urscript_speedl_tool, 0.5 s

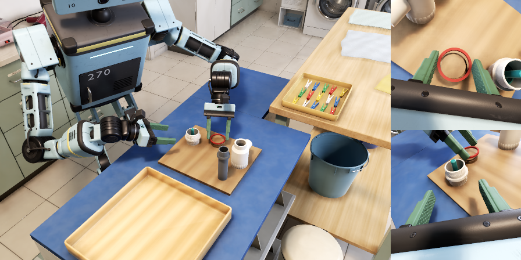R -113 752 933, 86 38 34, 37 -1 -93, 75. L 66 782 953, -8 77 -63, -99 1 14, 57. Base. Camera 829, -1 62 79, 100 2 0

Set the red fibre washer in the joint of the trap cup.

speedl(in_tool([0.000, 0.000, 0.000, 0.00, 0.00, 0.00]), a=5) # right
rq_move(81) # right
speedl(in_tool([0.061, 0.092, -0.072, 0.11, 0.00, -0.13]), a=5) # left
rq_move(130) # left
set_base([0.000, 0.000, 0.000])
